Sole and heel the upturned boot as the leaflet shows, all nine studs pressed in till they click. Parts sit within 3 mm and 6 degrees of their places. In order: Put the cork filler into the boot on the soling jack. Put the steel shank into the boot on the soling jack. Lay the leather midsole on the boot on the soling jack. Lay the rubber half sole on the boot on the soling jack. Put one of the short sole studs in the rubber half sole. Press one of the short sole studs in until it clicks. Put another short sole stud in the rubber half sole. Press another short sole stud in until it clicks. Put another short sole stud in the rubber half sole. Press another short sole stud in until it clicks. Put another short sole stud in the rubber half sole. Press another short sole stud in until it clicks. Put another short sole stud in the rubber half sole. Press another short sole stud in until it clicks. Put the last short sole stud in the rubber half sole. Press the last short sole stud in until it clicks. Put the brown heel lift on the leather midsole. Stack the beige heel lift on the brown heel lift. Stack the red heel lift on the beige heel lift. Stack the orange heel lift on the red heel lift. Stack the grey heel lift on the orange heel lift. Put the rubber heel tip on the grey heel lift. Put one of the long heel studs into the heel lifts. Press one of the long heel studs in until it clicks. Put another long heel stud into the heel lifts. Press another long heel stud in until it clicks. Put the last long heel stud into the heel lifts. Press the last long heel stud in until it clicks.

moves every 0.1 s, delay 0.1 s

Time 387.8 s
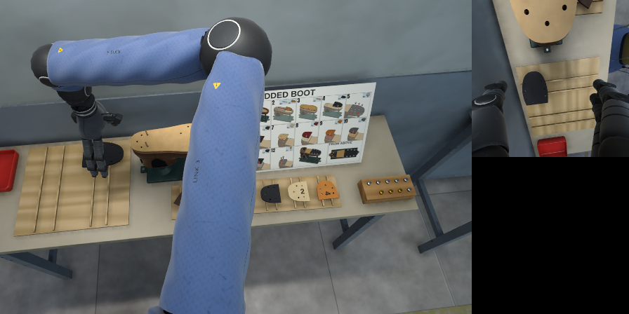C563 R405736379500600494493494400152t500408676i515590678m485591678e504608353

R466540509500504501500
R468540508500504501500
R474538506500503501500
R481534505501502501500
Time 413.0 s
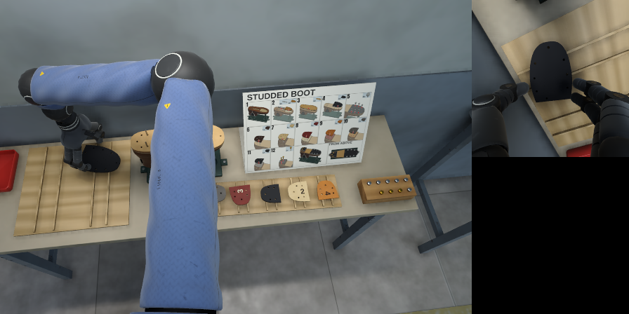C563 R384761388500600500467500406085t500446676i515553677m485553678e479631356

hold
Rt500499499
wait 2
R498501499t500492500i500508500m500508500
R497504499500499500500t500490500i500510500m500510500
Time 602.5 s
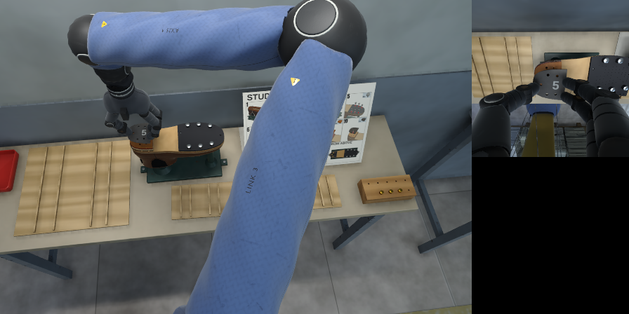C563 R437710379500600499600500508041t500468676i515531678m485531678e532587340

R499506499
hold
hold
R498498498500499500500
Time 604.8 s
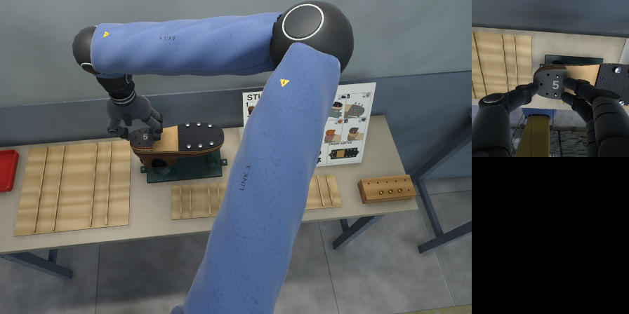C563 R436718380500600500599500512047t500464676i515534678m485534678e530591342

Rt500498500i500502500m500502500
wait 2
R499498499
R499497499
R499492499
R499488498
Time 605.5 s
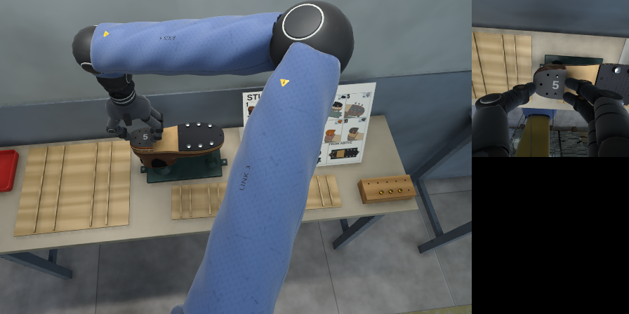C563 R436718380500600500599500512051t500462676i515536678m485536678e530591342

R499485498
R499486498
R499491499
hold
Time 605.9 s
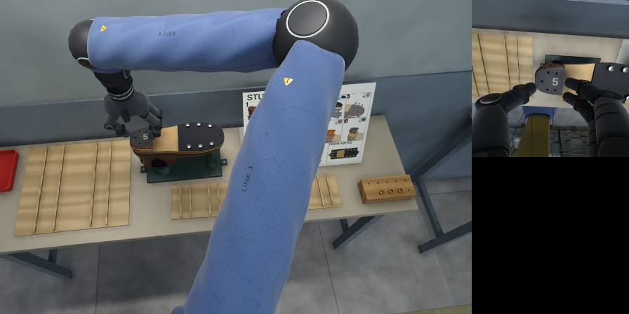C563 R436713380500600500599500512051t500462676i515536678m485536678e531589341

hold
hold
hold
R504498496
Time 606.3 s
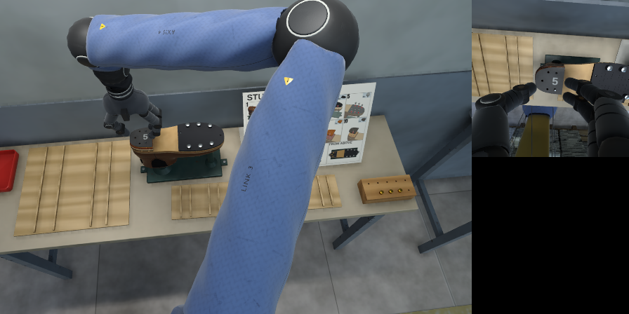C563 R436712380500600500599500512051t500462676i515536678m485536678e531588341

R510499494
R520501490e518500493
R529502486
R538502482500501500500
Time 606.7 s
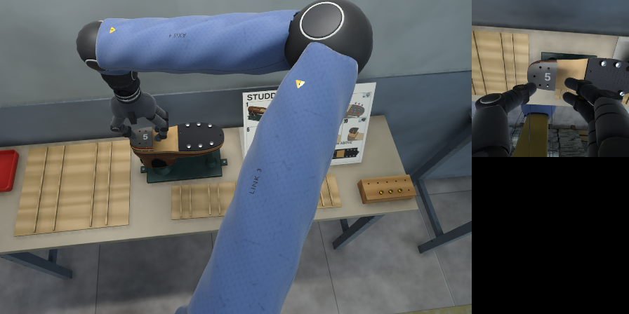C563 R442713377501600500599499512051t500462676i515536678m485536678e535588339

R546503479
R548504478
R548505479e544505475
R547508480
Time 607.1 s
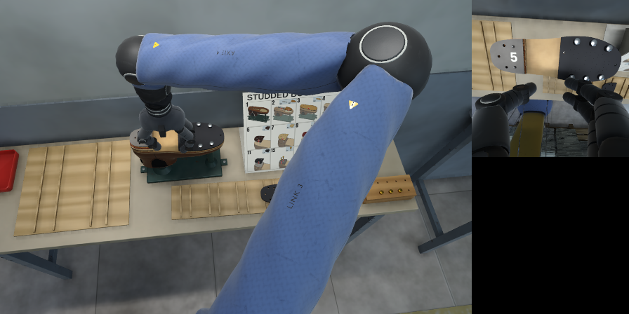C563 R462715369500600500599500511051t500462676i515536678m485536678e553590331

R547510481
R548514483
R548516485500501500500e540517472
R547520486e537517472
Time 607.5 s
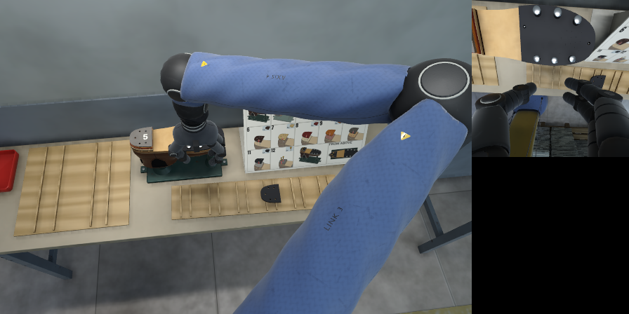C563 R482720362500600500599500511051t500462676i515536678m485536678e571594320

R546522488
R544524490
R544527492500501499500
R542530494e528530476
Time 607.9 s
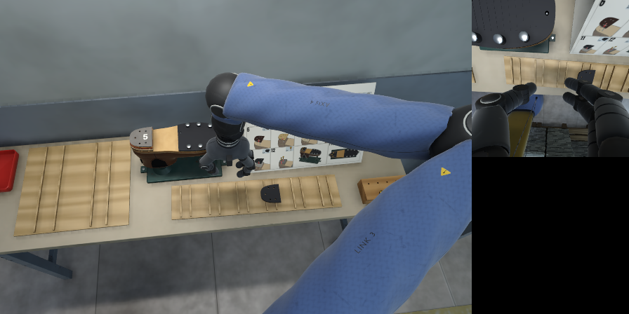C563 R502730358499600500599501510051t500462676i515536678m485536678e587602308

R541532495e528536475
R541533497e524530476
R541533497
R540533497
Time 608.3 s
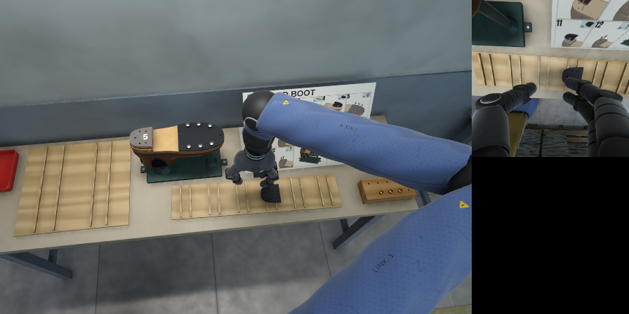C563 R520745357500600499600500510051t500462676i515536678m485536678e598614298

R538533496501501500500
R530531497e512525484
R521529498e511529486
R511521499e506525492
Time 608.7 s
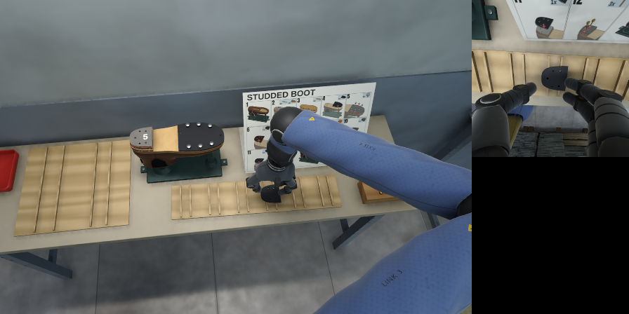C563 R535759356499600499600501509051t500462676i515536678m485536678e604623289

R504514499e502517497
hold
R498500498
hold
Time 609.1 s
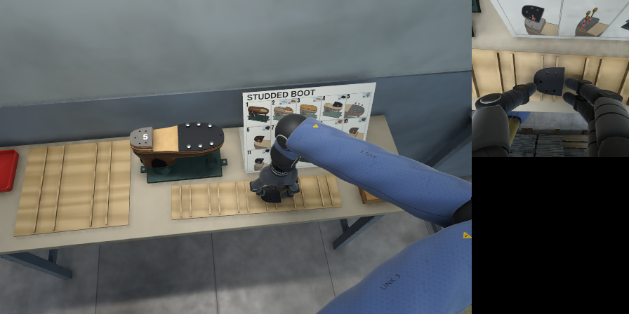C563 R537764356499600500600501509051t500462676i515536678m485536678e606630287

hold
R499502500
R499506501500500499500
R499508501
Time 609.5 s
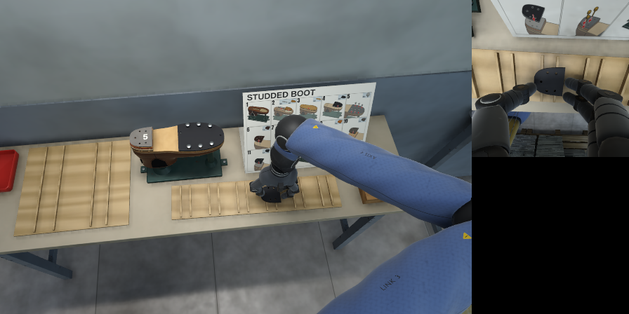C563 R537765356500600500600500509051t500462676i515536678m485536678e606630288

R499507500
R499504499
hold
hold
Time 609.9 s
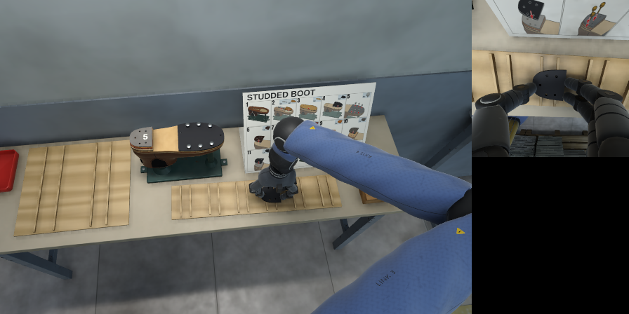C563 R536769357500600500600500509051t500463676i515536678m485536678e605631289

Rt500504500i500496500m500496500
Ri500495500m500495500
Rt500505500
Rt500505500i500501500m500501500
Rt500505500
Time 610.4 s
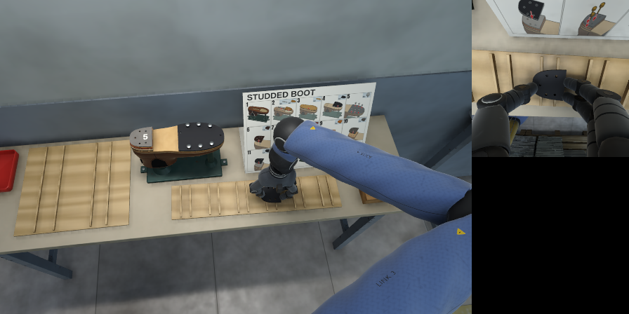C563 R536768357500600500600500509047t500465677i515534678m485534678e605631289

Rt500505500
Rt500505500
Rt500505500
Rt500506500
Rt500503499i500498499m500497499
Rt500506498i500495499m500495499
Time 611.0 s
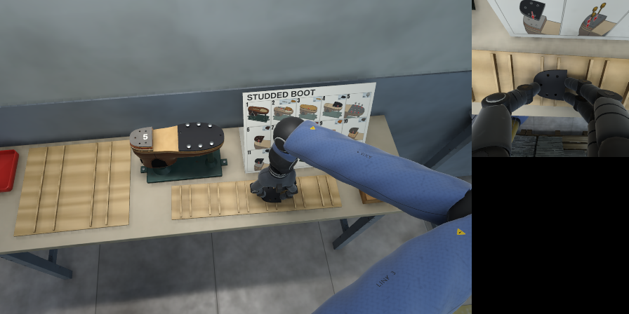C563 R536768357500600500600500509044t500469677i515536678m485536678e605631289

Rt500507497i500494499m500494499
Rm500495499
R500496499t500508498i500495499m500495499
R500492499
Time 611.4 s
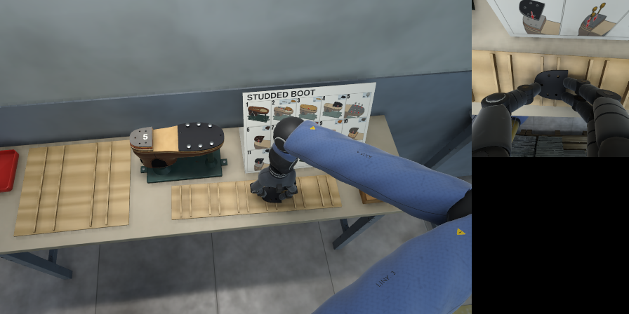C563 R536768357500600500600500509040t500471676i515533678m485533678e605631289

R499486499
R499482499
R499483499
R499488499
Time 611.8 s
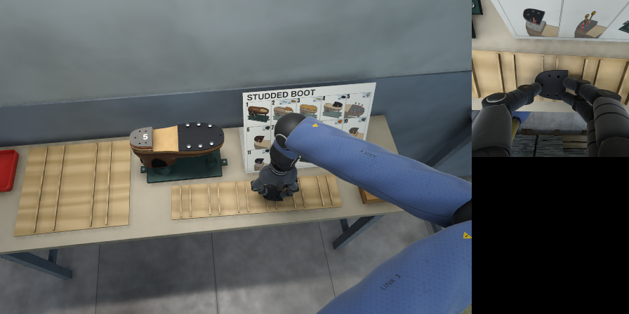C563 R537763357500600500600500509039t500471676i515533678m485533678e606630288

R499493499
R499497499
hold
hold
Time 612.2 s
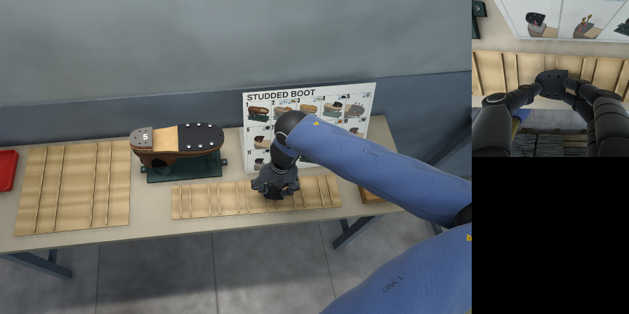C563 R536761357500600500600500509039t500471676i515533678m485533678e606629287

R495496499
R489492498
R479485497
R470480497e491492514
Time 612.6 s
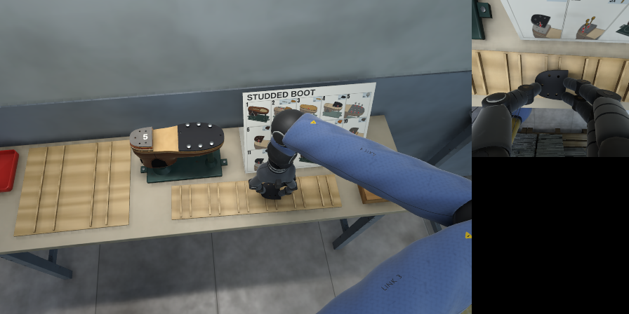C563 R532758356500600500600500509039t500471676i515533678m485533678e605628289

R461475497e488489519
R455472496e486487522
R453471495500499501500e484488522
R452469495e482487523
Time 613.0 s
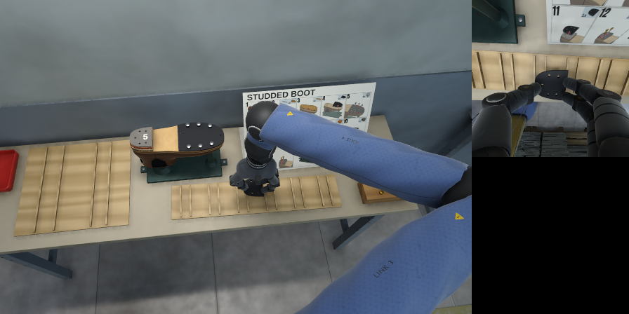C563 R517749355500600501600500509039t500471676i515533678m485533678e601624295

R453469495e479486525
R452469495e476485527
R452470496e475485527
R452470497499499500500e471476528
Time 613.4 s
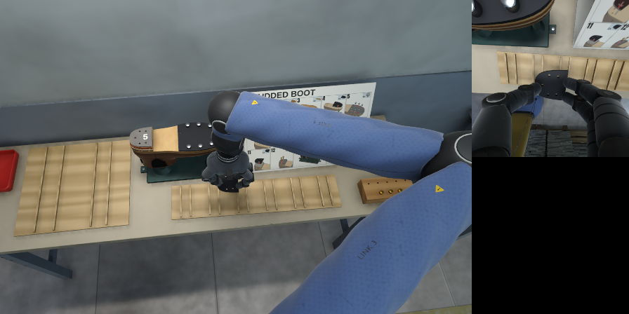C563 R498736353500600501600500510039t500471676i515533678m485533678e591618306

R452470500e466466528
R452471502e465472527
R452472505500499500500e467480525
R453473510e466483524
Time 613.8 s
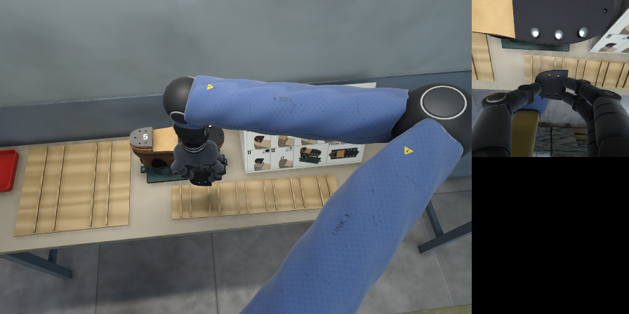C563 R478725353500600501599500511039t500471676i515533678m485533678e576606319

R453475515500499501500e459475523
R453476520e458468520
R456478525e458474519
R458480529e459486519
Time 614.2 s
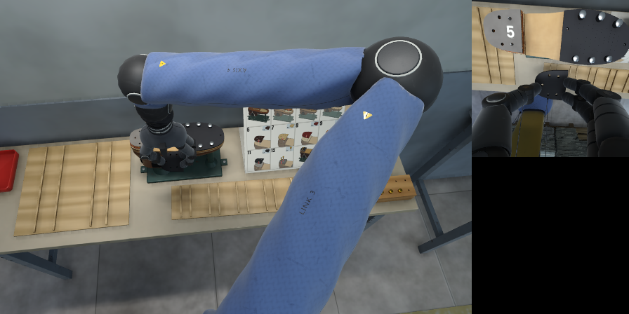C563 R458715361500600501599500512039t500471676i515533678m485533678e558594329

R460483532e462493518
R461486533e462495517
R466493529501499500500
R472500523
